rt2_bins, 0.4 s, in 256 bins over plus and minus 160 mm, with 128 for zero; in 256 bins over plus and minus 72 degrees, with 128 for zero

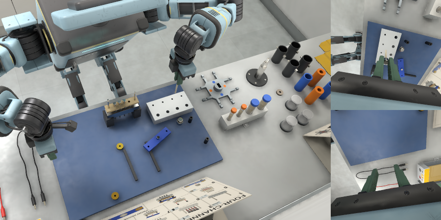R 485 -315 181, 0 0 -100, 100 -9 0, 42. L 433 188 197, 0 0 -100, 100 -10 0, 12. Base. Camera 943 -278 1066, -41 34 -85, 50 86 11

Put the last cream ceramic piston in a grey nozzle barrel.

0 128 128 128 128 128 128 157 137 58 140 127 128 128 235 128 128 128
